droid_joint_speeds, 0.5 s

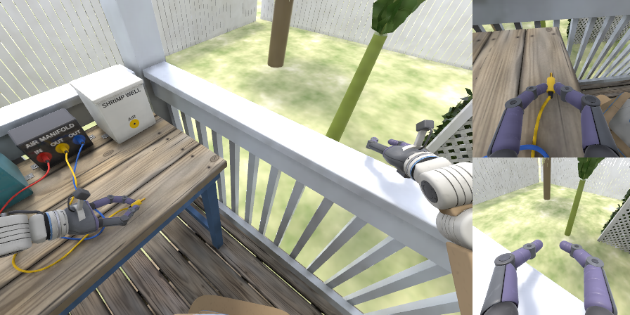R joints 15 17 -3 113 -16 -60 119, 566 -308 987, 91 0 -42, 0 -100 1, 27, tips 0 -22 146, 0 22 147. L joints -29 34 32 117 -61 -3 126, 328 347 861, 67 -50 -54, -59 -81 2, 7, tips 0 11 145, 0 -13 146. Torso joints 511. Base. Head 10 48. Camera 96 15 1379, 66 11 -75, 17 -99 0

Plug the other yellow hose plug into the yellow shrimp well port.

[0.00, 0.00, 0.00, 0.00, 0.00, 0.00, 0.00, 0.78, 0.000, 0.000, 0.000, 0.000, 0.000, 0.000, 0.24, -0.23, -0.06, 0.26, 0.23, -0.63, 0.53, 1.00, 0.000, 0.012, 0.008, 0.000, -0.017, 0.014, 0.000, 0.000, 0.000, 0.000, 0.00, 0.00]
